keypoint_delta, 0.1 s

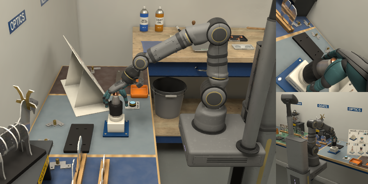R -81 670 1153, 2 100 0, -100 2 -5, 71, tips 13 -3 105, 17 81 105, 4 81 105. Base. Camera 1648, 1 47 88, 100 -1 0

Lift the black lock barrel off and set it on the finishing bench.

R501498499494502465495498535t500500500i500500500m500500500 B500500500
